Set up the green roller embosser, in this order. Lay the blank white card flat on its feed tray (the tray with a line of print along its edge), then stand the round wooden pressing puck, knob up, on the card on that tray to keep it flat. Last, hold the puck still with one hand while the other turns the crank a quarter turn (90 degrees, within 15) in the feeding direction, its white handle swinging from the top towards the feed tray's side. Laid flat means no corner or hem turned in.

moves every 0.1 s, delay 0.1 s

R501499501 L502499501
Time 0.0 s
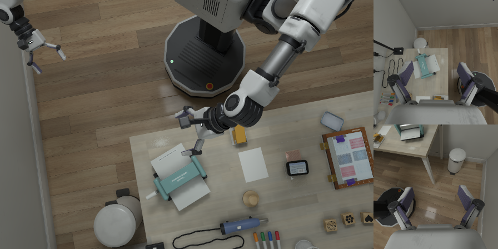C584 R370752331542562434413507452096e390672414 L494690261435573478481513597096e573630337

L502504499
L502511495500499500500
L501523490501497501500
L501533485502496501497
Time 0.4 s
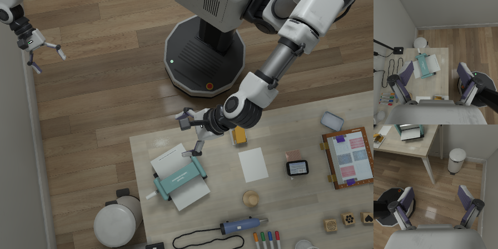C584 R370752331542562434413507452096e390672414 L494693260436573477481513597096e573631335

L502542481502495501500
L503547479502494500495
L503550478502493500500
L502550478501493501500
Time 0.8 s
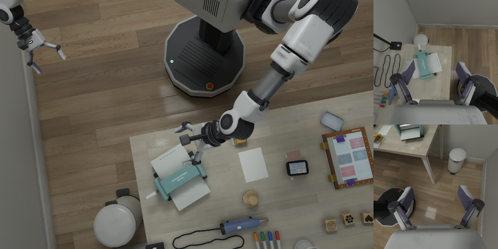C584 R370752331542562434413507452096e390672414 L494710252437573475473509596091e571635325

L502550478501494501500
L503550477501494501497
L503550477502494500500
L502550478502493500500
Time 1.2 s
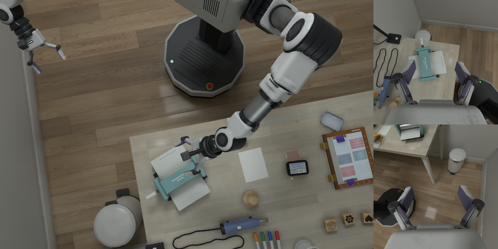C584 R370752331542562434413507452096e390672415 L495731242438573472466507594088e568644312

L502550478501493501500
L502550478501493501497
L502550478501494501500
L502549477501494501500
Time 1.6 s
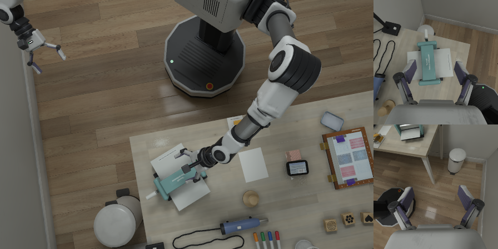C584 R370752331542562434413507452096e390672415 L495751233440574469457504590085e562655299

L499548479501494501500
L496546481502494501500
L493538486501495500500
L492529491500496500500
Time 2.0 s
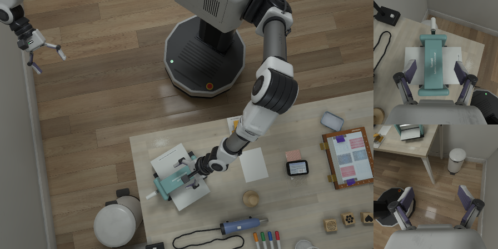C584 R370752331542562434413507452096e390672415 L494771225442574467451500587085e555670289

L494517495500497501500
hold
L500500500
hold
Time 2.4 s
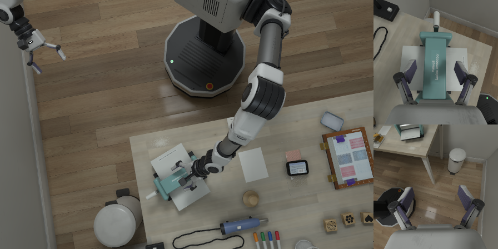C584 R370752331542562434413507452096e390671415 L492778223443574465448500585085e550677286

hold
R501499500
hold
L501499502
L502499503
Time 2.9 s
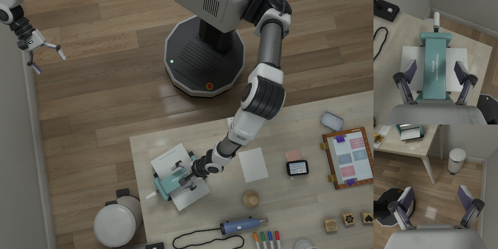C584 R370752330542562434413507452096e390672415 L492778223443574465448500585085e549677286

hold
hold
hold
L499506500
L498513499
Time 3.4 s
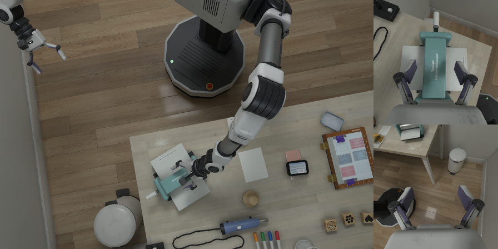C584 R370752330542562434413507452096e390672415 L492777223443574465448500585085e550677286

L497519499
L497520499
L498517499
L499513499499500500500
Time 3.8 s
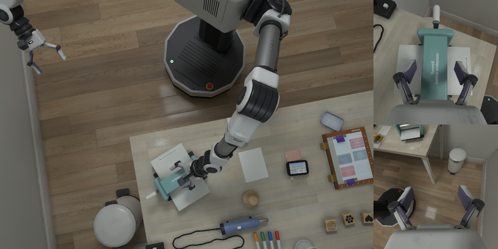C584 R370752330542562434413507452096e390672415 L490784222443574466448500585085e546682284

L500506500
hold
hold
L501500502
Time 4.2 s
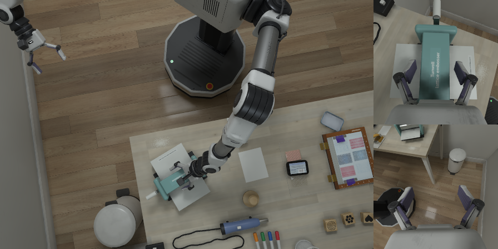C584 R370752330542562434413507452096e390671415 L490788222443574465448500585085e545685283

L501500501500500500460
L501500501500500500460
L501499501500500500463
hold
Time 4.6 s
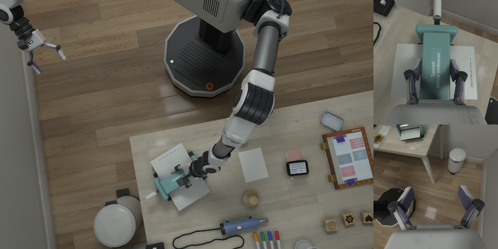C584 R370752330542562434413507452096e390672415 L490788222443574465448500585060e545685283

hold
L500500503500501500500
L499500504500502500500
L498500506500505500500
L497500508500507500500
L496500508500509500500
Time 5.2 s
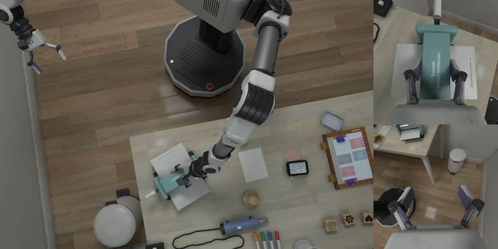C584 R370752330542562434413507452096e390671415 L489788222442574467450500587060e545685283

L495500509500510500500
L494500510500512500500
L494500512500513500500
L494500512500514500500
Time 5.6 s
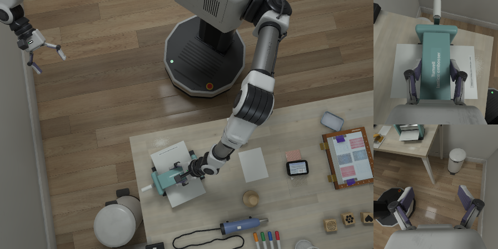C584 R370752331542562434413507452096e390671415 L487788225438574475462500593060e545686283

L494500511500514500500
L494500510500513500500
L495500509500511500500
L496500508500510500500
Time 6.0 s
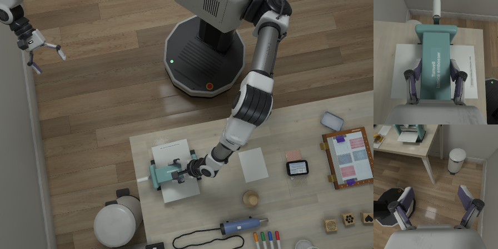C584 R370752330542562434413507452096e390671415 L484788229435575486479500598060e545687283

L497500506500508500500
L498500505500506500500
L499500504500505500500
hold
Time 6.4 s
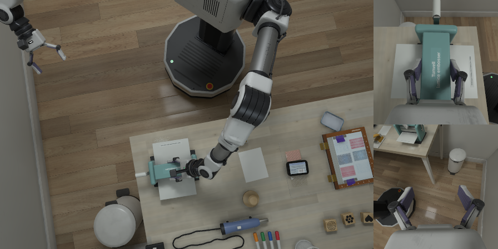C584 R370752330542562434413507452096e390671415 L483788231434575491486500599060e544688283

hold
hold
R501499501 L500500502500502501524
hold
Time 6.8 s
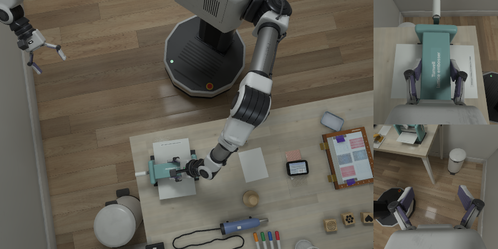C584 R370752330542562434413507452096e390671415 L483788231434575492488500599060e544688283

hold
hold
hold
hold
hold
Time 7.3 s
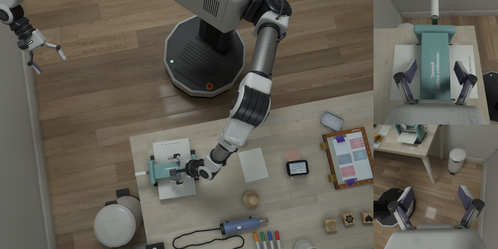C584 R370752331542562434413507452096e390671415 L483788231433574493489500599084e544689282

hold
hold
L502499500
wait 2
L501499501
hold
R501498501 L501498501
R501494501e500497496 L501494501e498498500
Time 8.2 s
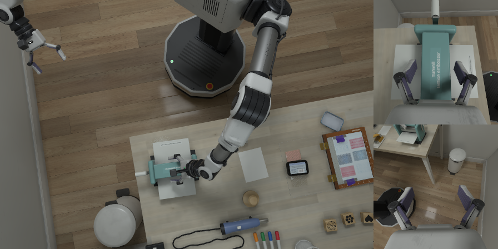C584 R370752330542562434413507452096e390671415 L483788231433574493489500599084e544689282

R501488501e500491496 L501488501e498492500
R501482501e500485495 L501482501e497487499
R502478501e500481495 L501478501e498483499
R502473501e501478496 L501474501e498479500
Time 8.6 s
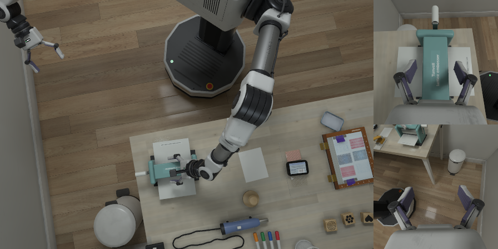C584 R370747331542562434413507452096e390668415 L483783231433574493489500599084e544685282

R501470501e501477497 L501471501e499477501
R501473501e501479496 L501473501e499479500
R501476501e500480495 L501476501e498481500
R501478500e500480495 L501478500e498482499
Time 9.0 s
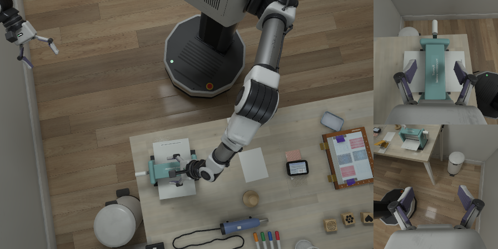C584 R370736331542562434413507452096e391658415 L483772231433574493489500599084e544674283

R501476500e500479495 L501477500e498481499
R502476501e500479495 L501477501e498481499
R502475501e500479496 L501476501e498480500
R501477501e500480495 L501477501e498481499
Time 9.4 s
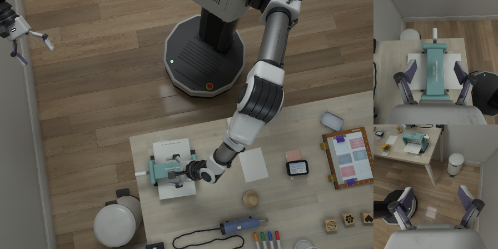C584 R370727330542562434413507452096e391648415 L483763231433574493489500599084e544665283

R501478501e500481495 L501478501e498482499
R501477501e500480495 L501477501e498481499
R501476501e500480495 L501477501e498481499
R502477501e500480495 L502477501e498481499
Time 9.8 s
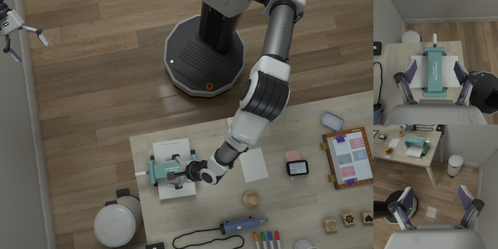C584 R370718330542562434413507452096e390639415 L483753231433574493489500599084e544656283

R502477501e500480495 L502478501e498482499
R501477501e500480495 L501478501e497482499
R501476501e500479495 L501476501e497481499
R501476501e500479495 L501476501e498480500
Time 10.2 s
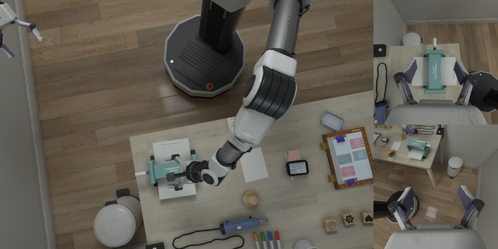C584 R370709331542562434413507452096e390630415 L483745231433574493489500599084e544647283

R501478501e500480494 L501478501e497482499
R502482501e499483493 L501483501e496486498
R502489500e499490493 L501489501e497492498
R501495500
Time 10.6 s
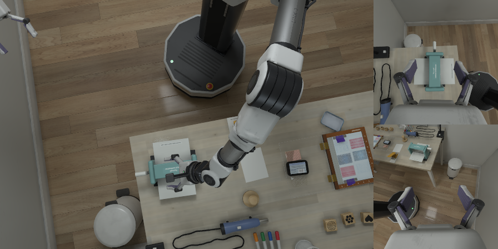C584 R370701331542562434413507452096e390621415 L483737231433574493489500599084e544638282

hold
R501498501
hold
L502498501
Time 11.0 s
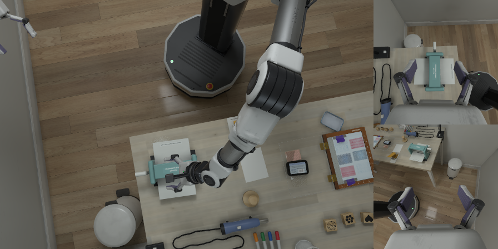C584 R370701330542562434413508452096e390620415 L483736231433574493489500599084e544637282

L502498501
L505501501499500498500
L512505501498500495500
L522511502498500491500
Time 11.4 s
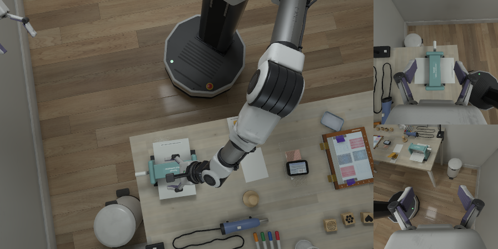C584 R370701331542562434413507452096e390620415 L484737231435575492489501599084e544637282

L533518503497500487500
L542524503495500484497
L548527503494500482500
L550528503493501482497
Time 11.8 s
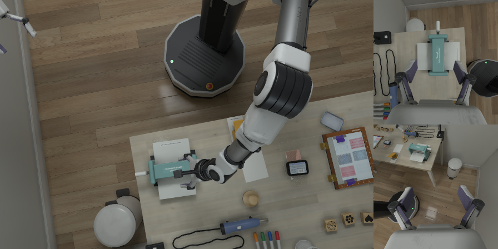C584 R370701331542562434413507452096e390620415 L497745232449585488490508599081e548636282

L550528504493501483500
L550529504493501484495
L550529504493501486500
L551529504493501488492
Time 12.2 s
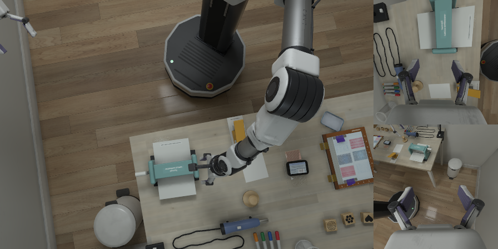C584 R370701330542562434413507452096e390620415 L517756232469593480495519598074e554637280

L550529504493501490500
L549530505493500492488
L549531506494500493500
L549532505494499495482
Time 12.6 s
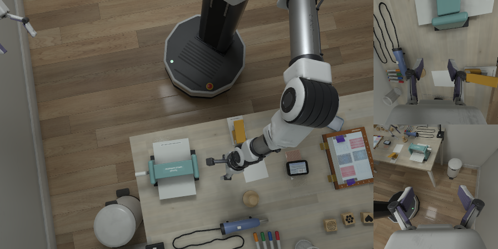C584 R370700330542562434413507452096e390620415 L537767233480594472499528596055e564643276

L549532505494499496500
L549529504493499497477
L549528503493499497500
L547529503493501497480
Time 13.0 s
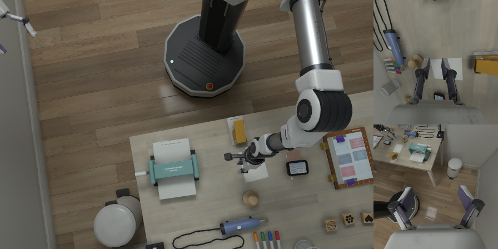C584 R370701330542562434413507452096e390620415 L556779235485592464499537593022e576652274

L544531503493503496500
L537534502492506495490
L526538502492511493500
L515537502493513493500
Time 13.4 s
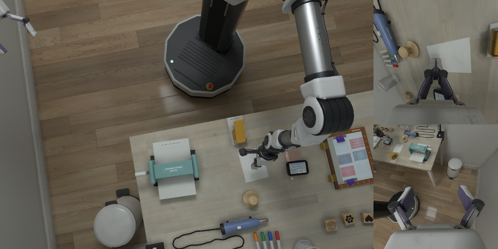C584 R370700330542562434413507452096e390620415 L573793235487589456507546589000e585665274

L506531502494512494500
L502520501496508496500
L500508501
L500500501500501500500
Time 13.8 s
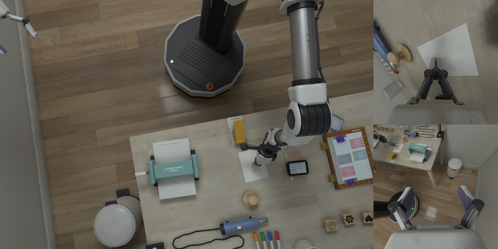C584 R370701330542562434413507452096e390620415 L575804235487587452523550583000e580679274

hold
hold
L500501501
L500509501
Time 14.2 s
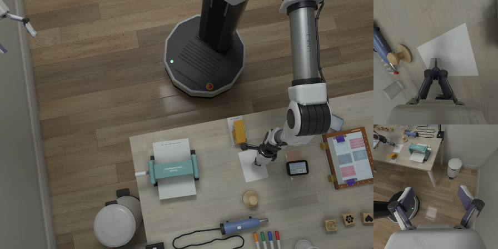C584 R370700330542562434413507452096e390620415 L575804235486587452524550583000e580679274

L500516501
L500514501
L500507501
L501505501
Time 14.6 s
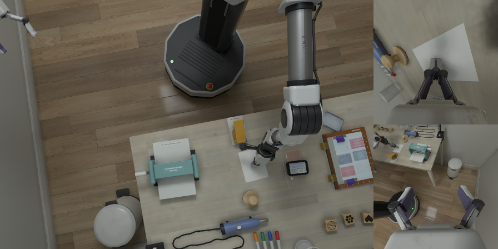C584 R370700331542562434413507452096e390620415 L575808235486586452524550583000e577684274

L500504501
L495503501
L489503500500499500500
L480503498500498500500
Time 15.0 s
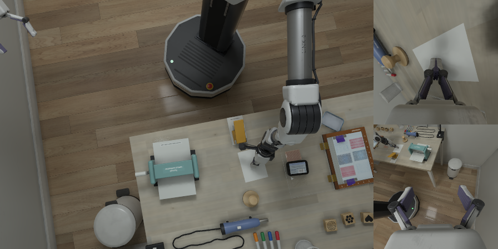C584 R370700331542562434413507452096e390620414 L574808235486586451523550583000e577684274

L471503497500497500500
L464502495501496500500
L459502494501495500500
L459502493500493500500
